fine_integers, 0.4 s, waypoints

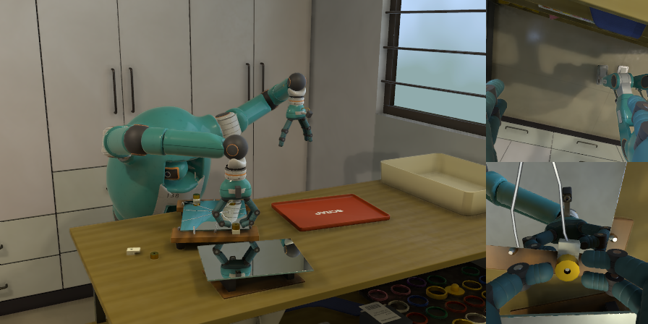R 656 -140 63, 1 -1 -100, 44 90 0, 26, tips 0 -22 129, 12 21 130, -12 21 130. L 270 450 171, -1 0 -100, 0 -100 0, 126, tips 0 75 145, 12 -74 147, -12 -74 147. Base. Camera 1816 -1011 640, -76 59 -26, 61 79 0
65564,-14045,6327,7005,30529,-58,2566,0,-2161,12889,1151,2126,12981,-1152,2105,12971,26972,44991,17063,-31392,-3,117,12610,0,7513,14545,1152,-7404,14655,-1151,-7405,14655,0,0,0

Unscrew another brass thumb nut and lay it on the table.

65645,-13903,6239,6999,30530,-60,1919,0,-1732,12914,1151,1813,13017,-1152,1778,13017,26958,44970,17077,-31393,0,119,12610,0,7513,14545,1151,-7404,14655,-1152,-7405,14655,2,1,0
